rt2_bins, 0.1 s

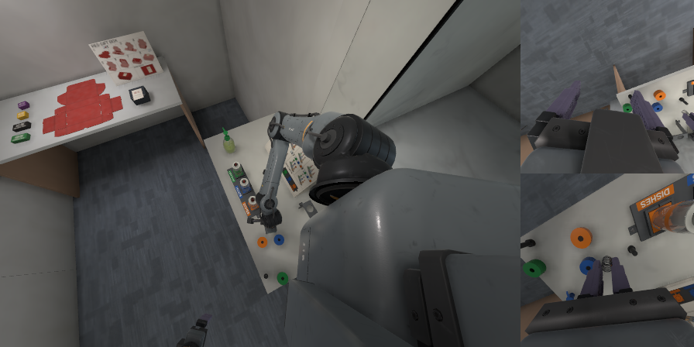R 154 -182 150, 4 2 -100, 36 -93 0, 20. L 315 235 314, 0 0 -100, 0 -100 0, 94. Base. Head -80 66. Camera 170 -59 1071, 7 -40 -91, -98 -18 0

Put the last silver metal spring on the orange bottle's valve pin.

0 138 114 136 128 127 128 208 128 128 128 128 128 128 0 128 128 128 128 128
